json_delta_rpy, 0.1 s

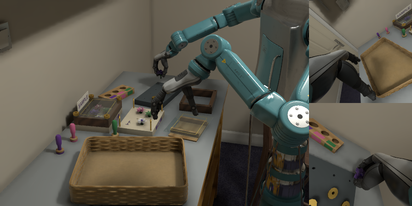R 447 -595 869, 1 -1 -100, 66 -75 1, 18, tips 15 29 124, 24 61 125, 6 63 124. L 478 233 1056, 0 0 -100, -100 0 0, 96, tips 15 12 123, 21 -106 124, 4 -106 125. Base. Camera 609 1219 1547, -6 -91 -42, -100 7 -1

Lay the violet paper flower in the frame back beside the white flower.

{"right": {"position": {"x": 5.6, "y": 16.1, "z": 6.3}, "rotation": {"roll": 0.1, "pitch": 0.2, "yaw": 0.7}, "grip": 0.03}}
